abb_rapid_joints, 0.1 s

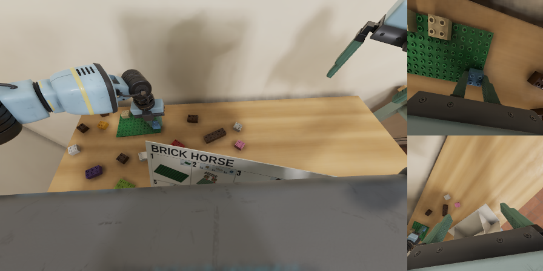R joints 134 68 -79 117 -71 110 -87, 400 -340 352, 0 0 -100, -65 -76 0, 110. L joints 109 32 -105 85 -95 71 -121, 549 186 31, 0 0 -100, 7 -100 0, 31. Torso joints 402. Base. Head -3 60. Camera 182 -4 549, 49 -3 -87, -5 -100 0
T_ROB_R: MoveAbsJ [134.4,68.4,-79.1,117.5,-71.1,110.3,-86.6], vmax, fine, tool0;
T_ROB_R: g_MoveTo 110.0;
T_ROB_L: MoveAbsJ [109.1,32.0,-104.7,84.8,-95.3,70.7,-121.5], vmax, fine, tool0;
T_ROB_L: g_MoveTo 30.5;
Set_torso [401.7];
Set_base [0.0,0.0,0.0];
Set_head [-3.0,60.3];

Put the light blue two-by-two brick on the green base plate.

T_ROB_R: MoveAbsJ [134.3,68.3,-79.1,117.3,-71.2,110.3,-86.7], vmax, fine, tool0;
T_ROB_L: MoveAbsJ [108.2,31.5,-105.0,83.8,-95.8,69.9,-121.8], vmax, fine, tool0;
T_ROB_L: g_MoveTo 0.2;
Set_base [0.0,0.1,0.0];
